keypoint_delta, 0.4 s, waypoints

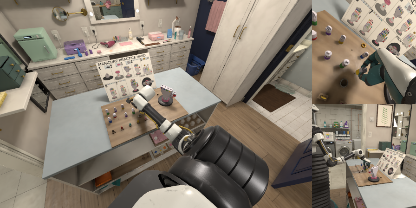R -102 614 557, 0 100 0, -46 0 89, 3, tips 15 34 124, 16 60 125, 7 44 67, -10 40 59, -21 40 54. Base. Head -48 46. Camera 677, 1 73 68, 100 -1 0

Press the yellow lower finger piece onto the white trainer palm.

R548430519492500502506500498t503527489i504473488m500501497r500501497l500501498 B500500500 E501500
